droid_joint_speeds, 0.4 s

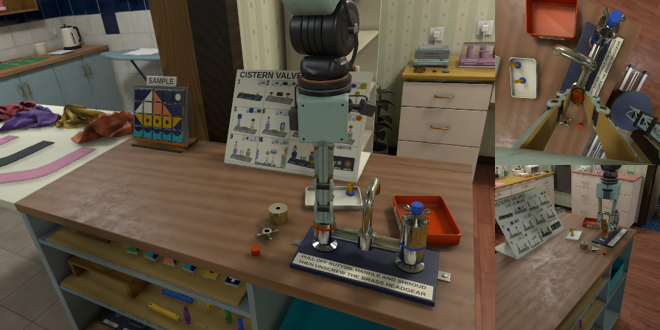R joints 12 42 110 1 29 -116, 745 -144 972, 0 1 -100, -97 -24 0, 34. Torso joints 220. Camera 141 -331 1399, 77 45 -46, 46 -88 -10

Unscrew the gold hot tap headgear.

[0.00, 0.00, -0.01, -0.02, 0.01, -1.51, 0.87, 0.000]
